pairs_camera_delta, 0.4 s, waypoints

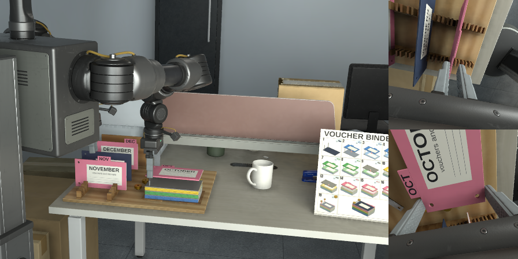R -145 141 1854, -3 96 26, -15 26 -95, 104. L -358 69 1845, 7 96 26, -15 26 -95, 14. Base. Camera 1489, 3 -96 -27

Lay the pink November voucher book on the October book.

R: position x=-1 y=+9 z=+4 rotation rx=+0.0 ry=+0.0 rz=-0.1 grip=-9 | L: position x=+0 y=+28 z=+8 rotation rx=-0.7 ry=-0.2 rz=+0.2 | base forward=+0 left=+0 turn_left=+0.0
